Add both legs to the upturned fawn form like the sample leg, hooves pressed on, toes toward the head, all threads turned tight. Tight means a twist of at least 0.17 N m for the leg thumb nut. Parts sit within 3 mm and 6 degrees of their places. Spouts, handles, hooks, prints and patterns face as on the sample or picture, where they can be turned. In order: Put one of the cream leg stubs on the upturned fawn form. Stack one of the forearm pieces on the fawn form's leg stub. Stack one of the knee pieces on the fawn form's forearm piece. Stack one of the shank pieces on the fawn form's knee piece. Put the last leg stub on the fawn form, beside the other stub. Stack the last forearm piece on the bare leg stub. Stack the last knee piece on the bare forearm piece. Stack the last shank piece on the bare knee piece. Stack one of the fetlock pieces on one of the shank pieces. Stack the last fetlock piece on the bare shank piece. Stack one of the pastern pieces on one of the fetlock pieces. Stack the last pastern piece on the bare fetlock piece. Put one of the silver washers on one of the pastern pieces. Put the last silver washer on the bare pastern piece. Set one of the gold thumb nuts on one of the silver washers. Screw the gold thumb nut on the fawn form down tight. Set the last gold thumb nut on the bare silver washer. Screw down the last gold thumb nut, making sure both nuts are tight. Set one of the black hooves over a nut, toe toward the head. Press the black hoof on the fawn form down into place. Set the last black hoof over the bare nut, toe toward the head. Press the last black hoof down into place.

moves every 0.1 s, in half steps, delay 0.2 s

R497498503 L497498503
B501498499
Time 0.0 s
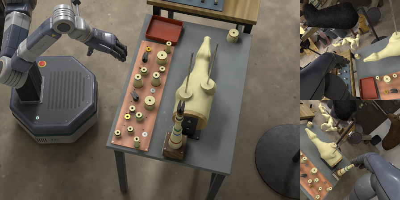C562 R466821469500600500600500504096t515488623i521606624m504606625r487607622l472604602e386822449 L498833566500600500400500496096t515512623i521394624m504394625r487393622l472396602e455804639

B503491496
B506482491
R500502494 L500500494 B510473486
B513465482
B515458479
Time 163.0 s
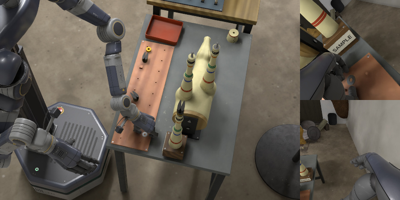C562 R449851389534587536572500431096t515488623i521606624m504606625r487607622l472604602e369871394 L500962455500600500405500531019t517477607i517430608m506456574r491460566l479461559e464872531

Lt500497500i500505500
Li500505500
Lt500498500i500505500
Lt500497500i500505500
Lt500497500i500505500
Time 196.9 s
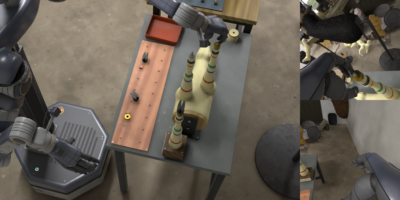C562 R449851390534587536572500431096t515488623i521606624m504606625r487607622l472604602e368871394 L564843495507599508406509468029t515475624i523430626m506432626r490460567l479461559e491814544

L522496491
L508494532
L489496558
L476500553
L471502530
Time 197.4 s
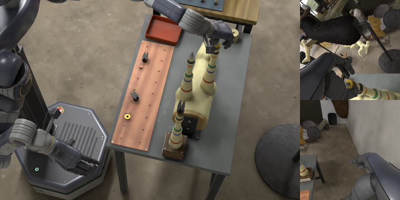C562 R449851389534587536572500431096t515488623i521606624m504606625r487607622l472604602e368871394 L568842495507599508406509468031t518477625i523432626m506432626r490460567l479461559e491814543

L482502485e499500496
L498502451e504488457
L516500446
L525498464
L518494502
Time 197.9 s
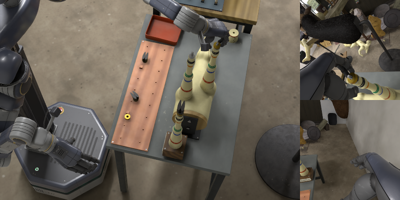C562 R449851390534587536572500431096t515488623i521606624m504606625r487607622l472604602e368871394 L566843492506599509406509468029t515475624i523431626m506430626r490460567l479461559e492814540

L506496540
L487498557
L472500552
L472502520
L482502477
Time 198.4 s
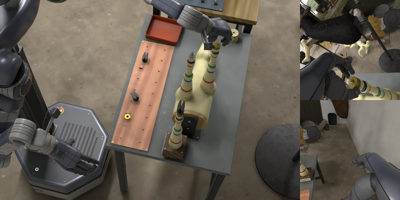C562 R449851389534587536572500431096t515488623i521606624m504606625r487607622l472604602e368871394 L566842498507599509406509468029t516476625i523432626m506432626r490460567l479461559e491815546

L504500451
L519498443
L522496472
L517494512e499488496
L500496549e500498538
